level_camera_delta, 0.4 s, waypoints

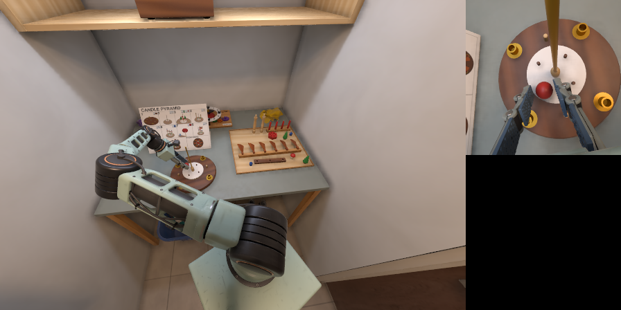R -282 706 568, 39 91 16, 36 1 -93, 39. Base. Camera 790, 0 74 67, 100 0 0

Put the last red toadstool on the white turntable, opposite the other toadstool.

R505411493
